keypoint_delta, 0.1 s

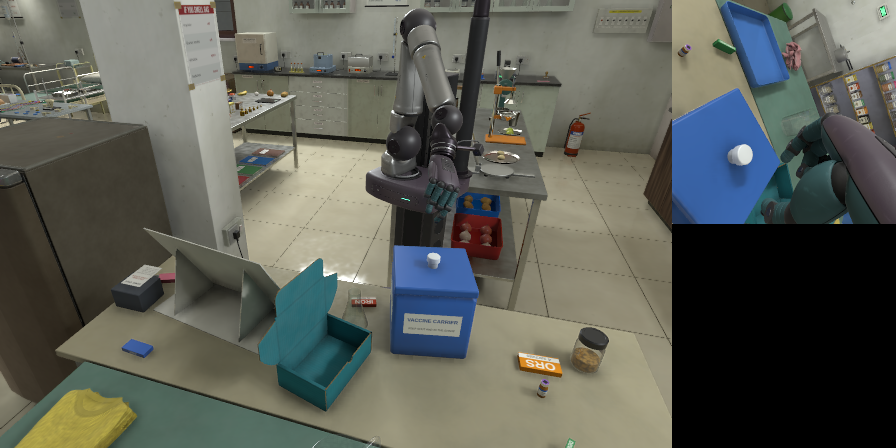R 235 455 900, -35 93 -9, 15 -4 -99, 26, tips 15 18 124, 15 75 125, 6 43 74, -10 40 66, -22 39 60. Base. Camera 793, -1 47 88, 100 1 0

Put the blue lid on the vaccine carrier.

done
